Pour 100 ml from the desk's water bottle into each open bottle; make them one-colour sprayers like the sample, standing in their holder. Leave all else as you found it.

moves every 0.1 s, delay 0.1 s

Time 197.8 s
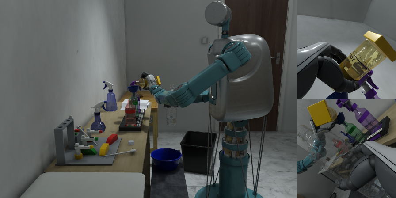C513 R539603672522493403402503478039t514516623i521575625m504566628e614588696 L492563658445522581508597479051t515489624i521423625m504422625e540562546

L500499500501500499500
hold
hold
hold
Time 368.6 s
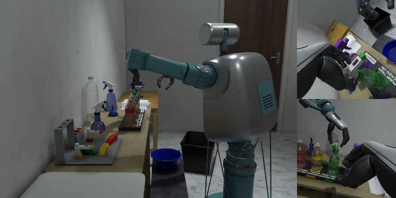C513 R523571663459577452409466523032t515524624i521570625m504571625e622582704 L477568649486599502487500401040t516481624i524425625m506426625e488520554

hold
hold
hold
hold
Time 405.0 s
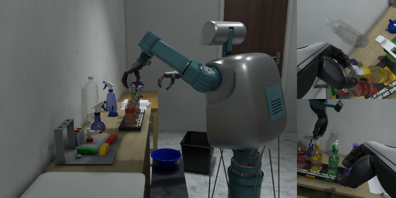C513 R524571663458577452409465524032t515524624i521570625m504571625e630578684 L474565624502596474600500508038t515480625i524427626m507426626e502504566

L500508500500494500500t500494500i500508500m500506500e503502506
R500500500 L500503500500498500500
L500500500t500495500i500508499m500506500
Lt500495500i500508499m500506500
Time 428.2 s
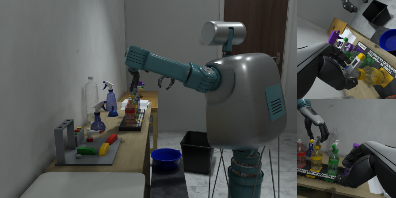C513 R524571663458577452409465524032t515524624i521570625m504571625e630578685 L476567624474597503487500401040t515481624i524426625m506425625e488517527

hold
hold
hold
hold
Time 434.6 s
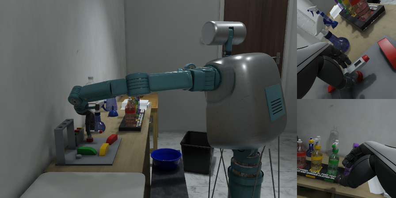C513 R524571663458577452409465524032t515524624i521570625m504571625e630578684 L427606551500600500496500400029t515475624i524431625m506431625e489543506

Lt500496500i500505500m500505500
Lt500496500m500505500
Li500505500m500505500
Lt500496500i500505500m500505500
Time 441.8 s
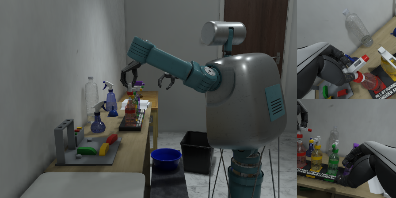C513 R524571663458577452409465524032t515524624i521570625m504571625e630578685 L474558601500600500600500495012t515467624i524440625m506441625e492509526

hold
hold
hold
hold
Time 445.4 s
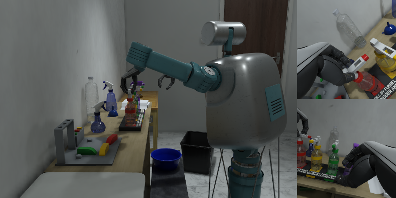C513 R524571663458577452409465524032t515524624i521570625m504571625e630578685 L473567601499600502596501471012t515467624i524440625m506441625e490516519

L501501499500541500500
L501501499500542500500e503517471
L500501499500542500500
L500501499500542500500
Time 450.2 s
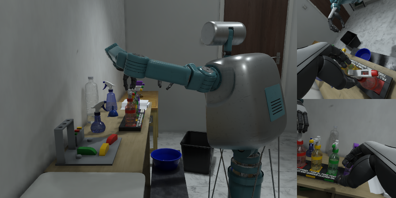C513 R524571663458577452409465524032t515524624i521570625m504571625e630578685 L473561599501600499468500405037t515479624i524427626m506427625e489524513

L500499500501449500500
L500499500500449500500e508492483
L500500500500449500500
L500500500500448500500
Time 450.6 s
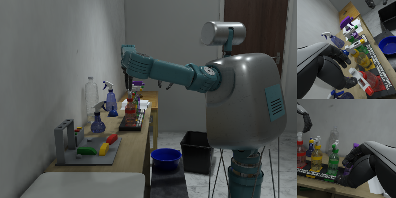C513 R524571663458577452409465524032t515524624i521570625m504571625e630578685 L473561599500600500539500408037t515479624i524427626m506427625e492522505

L499500500500446500500e498487517
L499499500500444500500
L500499500500444500500
L500500499500445500500e502473544
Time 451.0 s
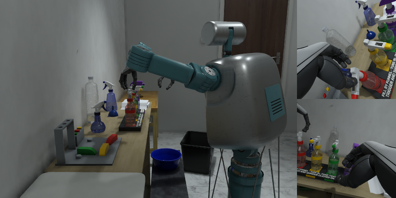C513 R524571663458577452409465524032t515524624i521570625m504571625e630578685 L473560599500600500593500463037t515479624i524427626m506427625e491515516

L500500499500449500500
L501503499499457500500e505481540
L501510500499467500500
L501515500499477500500
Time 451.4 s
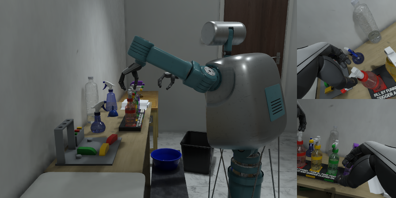C513 R524571663458577452409465524032t515524624i521570625m504571625e630577684 L473562599500600500597500524037t515479624i524427626m506427625e492507532

L500515500500485500500e501499514
L500511500500491500500t500495500i500505500m500505500e501499509
Li500506500
Lt500495500i500506500m500505500
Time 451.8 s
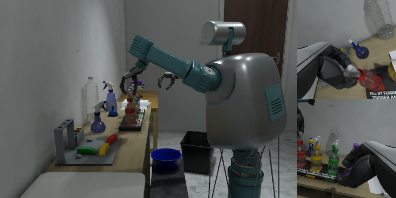C513 R524571663458577452409465524032t515524624i521570625m504571625e630578685 L474566599500600500592500539031t515476624i524431626m506430625e492508536

Lt500496500i500506500m500505500
Lt500496500i500506500m500505500
Lt500496500i500506500m500505500
Lt500496500i500506500m500505500
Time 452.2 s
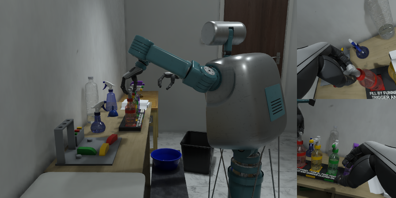C513 R524571663458577452409465524032t515524624i521570625m504571625e630578685 L474566599500600500592500538020t515471624i524438626m506436626e492508536

Lt500496500i500506500m500505500
Lt500496500i500501500m500506500
Lt499500500i500500499m500506500
Lt500497499i499505499m500501499
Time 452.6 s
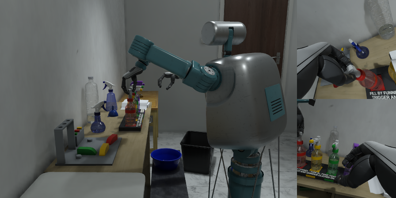C513 R524571663458577452409465524032t515524624i521570625m504571625e630578684 L474566599500600500592500538014t515470625i524440626m506441626e492508536

Lt501490497i499508498m500504497
Lt502482494i498511497m500506496
Lt502479493i498511496m499508496
L500500500500503500500
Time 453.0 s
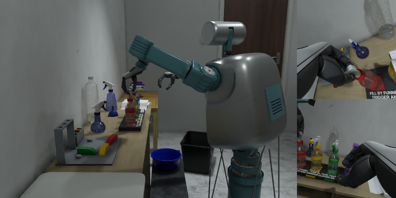C513 R524571663458577452409465524032t515524624i521570625m504571625e630578685 L474566599500600500592500538012t516469624i524442626m507442625e492508536

L500500500500511500500t501481494
L499500500500522500500i498511496
L499500500500533500500
L499500500500540500500e496513460
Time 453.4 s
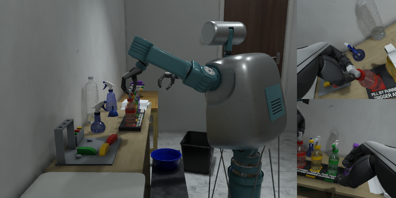C513 R524571663458577452409465524032t515524624i521570625m504571625e630578685 L473567599500600500599500510012t515468624i524442626m506442625e491510529

L499500500500543500500
L498500500500544500500
L498501500500544500500e501520463
L499501500500543500500
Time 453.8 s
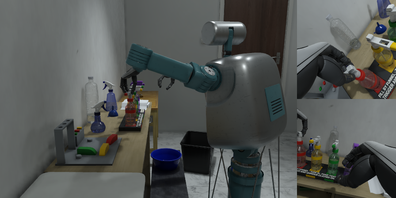C513 R524571663458577452409465524032t515524624i521570625m504571625e630578685 L473567599500600500587500450012t515468624i524442626m506442625e491518513

L499500500500543500500
L499501500500544500500
L499501501500544500500
L499501501500544500500
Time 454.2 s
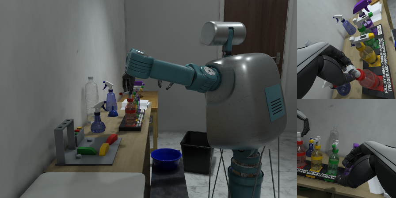C513 R524571663458577452409465524032t515524624i521570625m504571625e630578685 L473567599500600500541500409012t515468624i524442626m506442625e491525505

L499501501500544500500e497502507
L499501501500544500500
L501501501500544500500
L501501501500544500500
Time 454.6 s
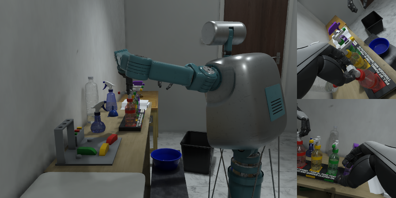C513 R524571663458577452409465524032t515524624i521570625m504571625e630578684 L472567600500600500480500402012t515468624i524442626m506442625e489526510

L501501502500544501500
L501501502500544501500
L501501501500544501500e495497541
L501501501500541500500
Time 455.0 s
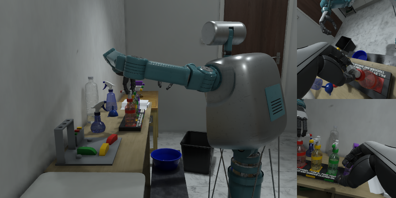C513 R524571663458577452409465524032t515524624i521570625m504571625e630578685 L473567600500600500426500433012t515468624i524442626m506442625e486526525

L500500500499532500500
L500500500499522501500
L500500500500511501500
hold
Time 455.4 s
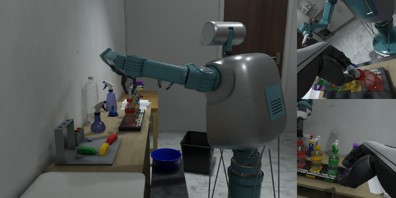C513 R524571663458577452409465524032t515524624i521570625m504571625e630578685 L473567600500600500408500462012t515468624i524442626m506442625e485526535

hold
hold
hold
Lt501490497i499506498m500504498
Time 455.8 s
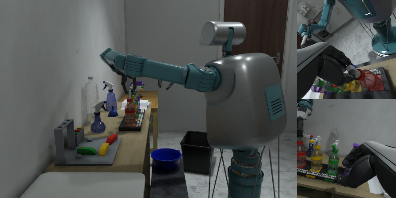C513 R524571663458577452409465524032t515524624i521570625m504571625e630578685 L473567600500600500408500462012t515468624i524442626m506442625e485526535

Lt501500500i500501500m500501500
Lt500501500i500499500m500499500
Lt500501500i500498500m500498500
Lt500501500i500498500m500497500
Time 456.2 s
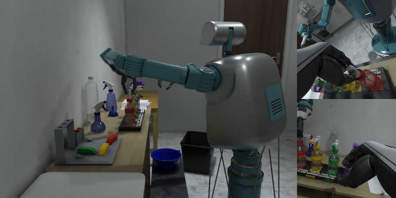C513 R524571663458577452409465524032t515524624i521570625m504571625e630578685 L473567600500600500408500462015t515471625i525440626m506440625e485526535

Lt500502500i500497500m500497500
Lt500508500i500489499m500492500
Lt500509500i499485499m500490500
Lt500506500i499489499m500491500
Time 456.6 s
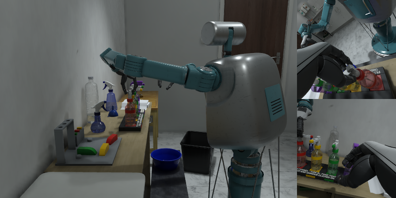C513 R524571663458577452409465524032t515524624i521570625m504571625e630578685 L473567600500600500408500462030t515477625i524430625m506433625e485526535

Li499497500
hold
Li500502500
L500498500500499500500t500501500i501500500m500499500
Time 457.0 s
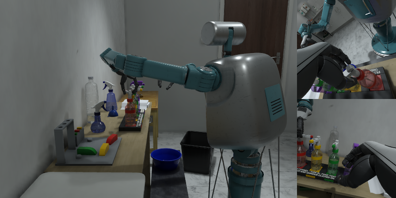C513 R524571663458577452409465524032t515524624i521570625m504571625e630578685 L473567600500600500408500462037t515479625i524427625m506428625e485526535

L500494500500496500500
L500489500500490500500i500499500
L500484499500484500500
L500485499500475500500e502491475
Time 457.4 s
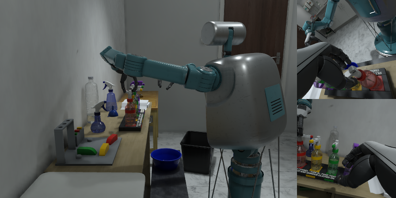C513 R524571663458577452409465524032t515524624i521570625m504571625e630578685 L473563600500600500414500450038t515480625i524427625m506427625e486525532

L500492499500466500500
L500498498500457500500
L500501498500450500500
L500500499501447500500e510500457
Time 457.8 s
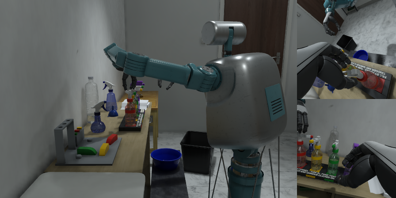C513 R524571663458577452409465524032t515524624i521570625m504571625e630578684 L473561600499600499456498410038t515480625i524426625m506427625e488524516

L502499499501447499500
L502499500501449499500
L501500500501450499500e507491488
L501500501500449500500e503491498
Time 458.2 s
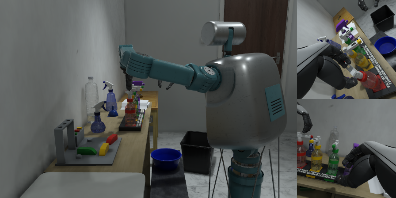C513 R524571663458577452409465524032t515524624i521570625m504571625e630578685 L473561599500600499528499404038t515480625i524426625m506427625e492522506

L501500501500448500500
L500500502500446500500e496488524
L500499502501444500500
L500500502501444500500
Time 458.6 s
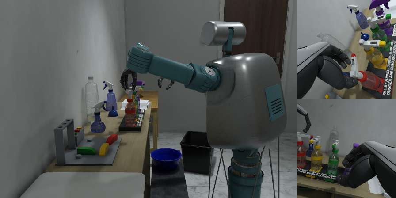C513 R524571663458577452409465524032t515524624i521570625m504571625e630578685 L473561600500600500587499451038t515480625i524426625m506427625e491517514

L499500501500447500500
L499500501500452500500e506476545
L499505501500460500500
L499512501500470501500
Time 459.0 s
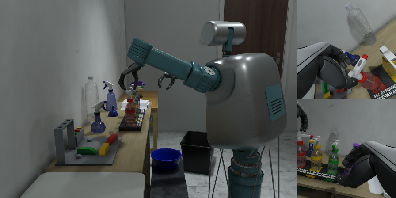C513 R524571663458577452409465524032t515524624i521570625m504571625e630578685 L473561600500600500599500517038t515480625i524426625m506427625e491508531

L499517500499480500500
L499514500500487500500t500499500
L500508500500493500500t500494500i500505500m500505500
hold
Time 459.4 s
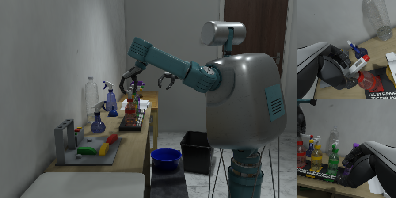C513 R524571663458577452409465524032t515524624i521570625m504571625e630578685 L473567600500600500592500538036t515478625i524427625m506428625e491510538

L500501500t500495500i500505500m500505500
Lt500495500i500505500m500505500
Lt500495500i500505500m500505500
Lt500495500i500505500m500505500
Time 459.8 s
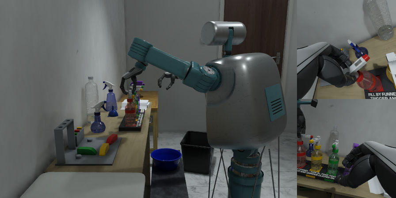C513 R524571663458577452409465524032t515524624i521570625m504571625e630578685 L473567600500600500592501538022t515472625i524434625m506435625e491510538

Lt500495500i500505500m500505500
Lt500495500i500505500m500505500
Lt500495500i500505500m500505500
Lt500498499i500501499m500501499
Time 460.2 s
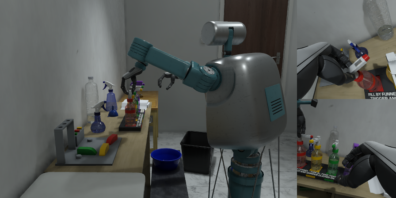C513 R524571663458577452409465524032t515524624i521570625m504571625e630578685 L473567600500600500592501538014t515468625i524439626m506439626e491510538

Lt501491497i499503498m500503498
Lt501484494i499506497m500506496
Lt502481493i498509497m500508496
hold
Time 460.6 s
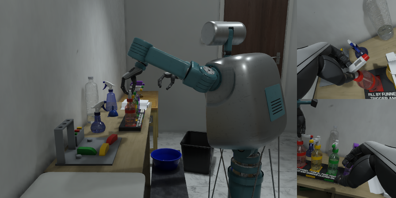C513 R524571663458577452409465524032t515524624i521570625m504571625e630578685 L473567600500600500592500538012t515466624i524439625m506439625e491510538

L501500500500505500500e501497496
L501500500500512500500
L501499500500522500500
L500499500500532500500
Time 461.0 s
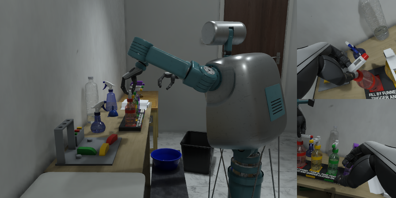C513 R524571663458577452409465524032t515524624i521570625m504571625e630578684 L473567600500600500597501522012t516466624i523439625m506440625e491510534

L501500500500537500500
L501500500500538500500e498512463
L501499500500539499500
L501499500500539499500t500484494
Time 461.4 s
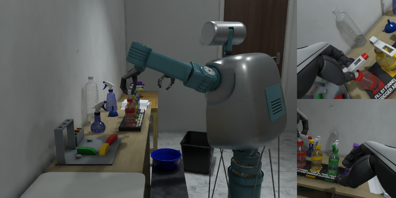C513 R524571663458577452409465524032t515524624i521570625m504571625e630578685 L473567600500600499595500468012t516466624i523439625m506440625e490515519

L501500499500539500500
L501500498500539500500e502517473
L501499499500534500500
L500499499501526500500
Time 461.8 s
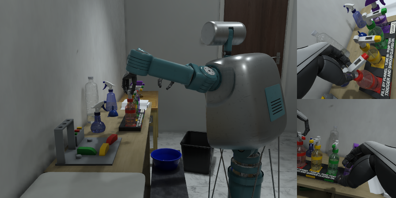C513 R524571663458577452409465524032t515524624i521570625m504571625e630578685 L474567600500600500565500424012t516466624i523439625m506440625e491522508

L500499500501516500500
L500500500500507500500
hold
hold
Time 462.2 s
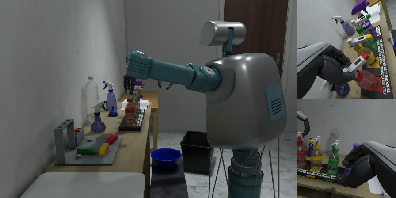C513 R524571663458577452409465524032t515524624i521570625m504571625e630578685 L474567600500600500554501416012t516466624i523439625m506440625e491524506

hold
L500500499500505500500
L501500499500511500500t501474489i498514495m499513494
L501500499500517500500t503464482i497520492m499517491
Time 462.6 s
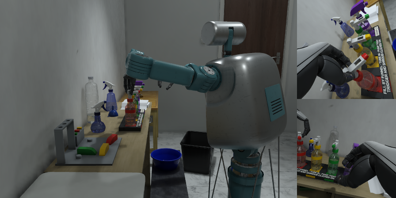C513 R524571663458577452409465524032t515524624i521570625m504571625e630578685 L474567600500600500547500412011t516466624i523439625m506440624e491525506

L500499500499521500500t503463481m499518491
L500499500500523500500
L500499500500524500500e499501503
L500500499500524500500
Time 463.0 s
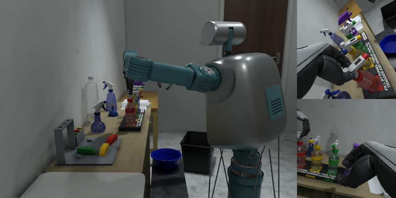C513 R524571663458577452409465524032t515524624i521570625m504571625e630578685 L474567600500600500518500402010t517466624i523439625m509441624e491526506

L500500499500525500500
L500500499500525500500
L500500499500525501500
L500500499500525501500
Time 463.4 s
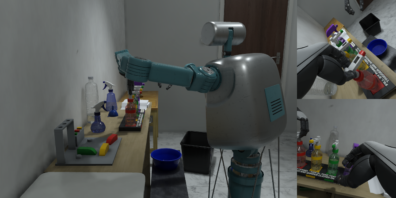C513 R524571663458577452409465524032t515524624i521570625m504571625e630578685 L474567600500600500483500401010t522466624i523438625m509443624e489528509

L500500499499525500500t496463480i498521491m496514492e496498516
L500500499499525500500
L500500499500524500500t493463481m497511494
L500500499500520501500
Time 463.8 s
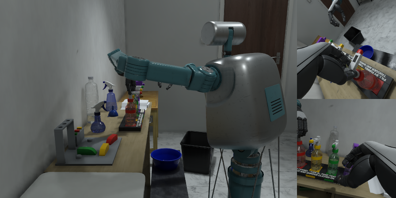C513 R524571663458577452409465524032t515524624i521570625m504571625e630578685 L474567599500600501451501413009t524465624i524437626m505446622e487527515

L500500499499515501500t491463481i497522491m500507496
L500500499499509500500
Lt489463480
hold
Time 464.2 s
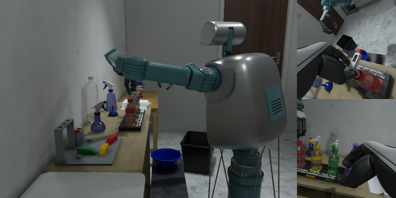C513 R524571663458577452409465524032t515524624i521570625m504571625e630578685 L474567599500600500440500420009t524465624i523436626m505446622e487528518

Lt488464481i497524491
hold
Lt487464481i498525490m501507497
hold
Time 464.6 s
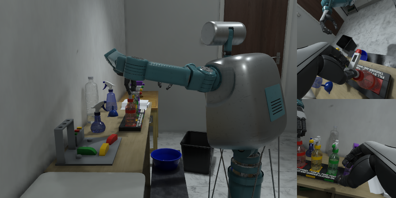C513 R524571663458577452409465524032t515524624i521570625m504571625e630578685 L474567599500600500440500420009t523464624i521436626m505445623e487528518

Lt486465480m501509496
Li497522491m500508496
hold
hold
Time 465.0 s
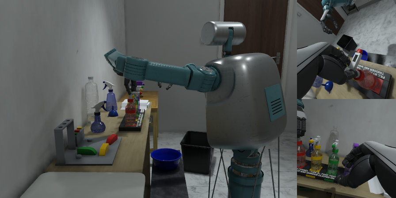C513 R524571663458577452409465524032t515524624i521570625m504571625e630578685 L474567599500600500441500419010t524465624i524436626m507445623e487528518

L501501499500497500500t486463480i497523491m499507497
L501501500500489500500e502497490
L501501500499479500500
L501501500499472500500t493467484i497519493m500507497
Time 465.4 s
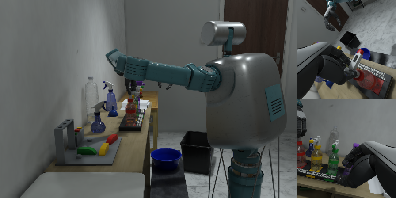C513 R524571663458577452409465524032t515524624i521570625m504571625e630577684 L474567599500600500456500410010t521465624i525437626m506444624e488527514

L501500501500473500500t495486495i498508498m500504498
L501500501500479500500t503501500i499499500m500503499
L501500501500488500500t504501500i499497500m500503499
L500500500500495500500t504501500i500496500m500502499
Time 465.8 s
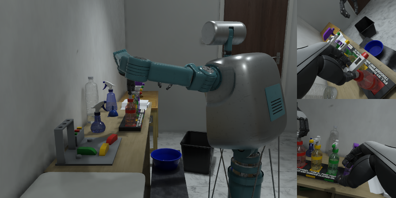C513 R524571663458577452409465524032t515524624i521570625m504571625e630578684 L474567600500600500486500401014t520468625i524437626m507441625e490527508

Lt503500499i500496500m500500499
Lt502503499i500495500m499497499
Lt498509499i500491500m499488500
Lt495513500i500490500m499483500
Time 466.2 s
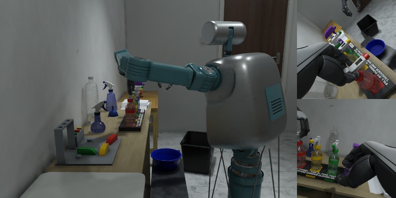C513 R524571663458577452409465524032t515524624i521570625m504571625e630577684 L474567599500600500487500401023t522472624i524430626m506437624e490527508

Lt494509501i500495500m500488501
Li500499500
Lm501500501
Lt499500500
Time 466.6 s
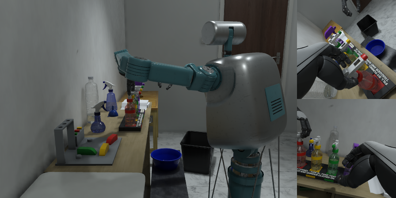C513 R524571663458577452409465524032t515524624i521570625m504571625e630577684 L474567599500600500487500401041t516481625i524425626m506425625e490527508

hold
hold
hold
hold
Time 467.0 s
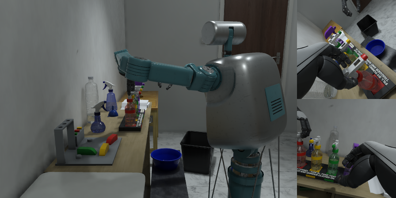C513 R524571663458577452409465524032t515524624i521570625m504571625e630577684 L474567599500600500487500401040t516481625i524425626m507426625e490527508

hold
hold
hold
hold
